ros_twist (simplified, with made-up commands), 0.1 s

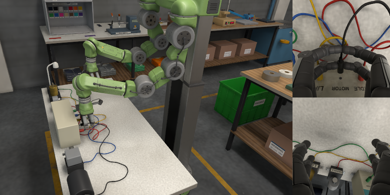R 455 -212 124, 8 0 -100, -41 91 -4, 126, tips 19 -71 147, 18 71 147, -18 72 147, -18 -71 147. L 537 124 49, -2 0 -100, -6 100 0, 0, tips 18 8 131, 18 -6 131, -18 -13 129, -18 11 129. Base. Camera 657 1135 795, -35 -79 -50, -92 38 5

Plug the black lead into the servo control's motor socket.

right_twist: {linear: {x: 0.000, y: 0.000, z: 0.000}, angular: {x: 0.00, y: 0.00, z: 0.00}}
right_gripper: {position: 0.126}
right_thumb: {thumb_x: 0.000, thumb_y: 0.000, thumb_z: 0.000}
right_index: {index_x: 0.000, index_y: 0.000, index_z: 0.000}
right_middle: {middle_x: 0.000, middle_y: 0.000, middle_z: 0.000}
right_ring: {ring_x: 0.000, ring_y: 0.000, ring_z: 0.000}
left_twist: {linear: {x: 0.024, y: 0.002, z: -0.002}, angular: {x: 0.00, y: 0.00, z: 0.00}}
left_gripper: {position: 0.000}
left_thumb: {thumb_x: 0.000, thumb_y: 0.000, thumb_z: 0.000}
left_index: {index_x: 0.000, index_y: 0.000, index_z: 0.000}
left_middle: {middle_x: 0.000, middle_y: 0.000, middle_z: 0.000}
left_ring: {ring_x: 0.000, ring_y: 0.000, ring_z: 0.000}
cmd_vel: {linear: {x: 0.000, y: 0.000}, angular: {z: 0.00}}
